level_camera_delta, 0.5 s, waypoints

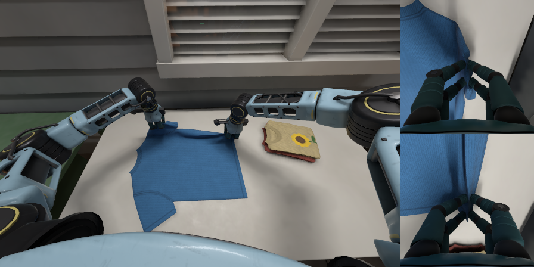R 148 529 407, -1 98 19, -3 -19 98, 0, tips 19 -5 131, 19 11 132, -19 8 132, -19 -8 132. L -196 482 429, -1 98 20, -4 -20 98, 0, tips 18 6 132, 19 -10 132, -19 -7 132, -19 9 132. Base. Head 8 52. Camera 578, 0 79 61, 100 0 0

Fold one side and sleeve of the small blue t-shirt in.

R500495476513500501499t500527483i500461472m500461470r500537471 L503491425512500501500t500471481i500539471m500537472r500463472 B500500500
